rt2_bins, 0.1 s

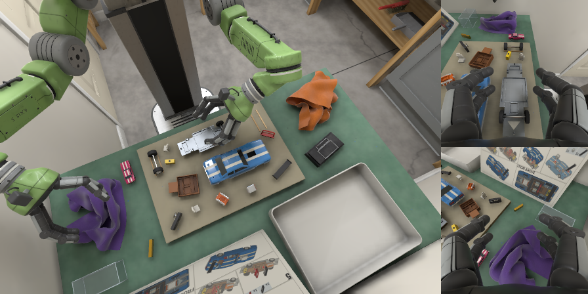R 558 -319 148, 60 43 -67, 58 -81 0, 83, tips 18 -49 147, 18 50 147, -18 50 147, -18 -50 147. L 451 15 103, 0 -82 -57, -100 0 0, 71, tips 18 44 147, 18 -44 146, -18 -44 147, -18 43 147. Base. Camera 709 -37 643, -33 11 -94, 40 91 -3

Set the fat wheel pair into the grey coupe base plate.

0 128 128 128 128 128 128 86 128 128 128 128 128 128 128 128 128 128 128 128 128 109 127 127 128 128 101 128 130 128 128 125 128 128 125 128 128 130 128 128 128 128
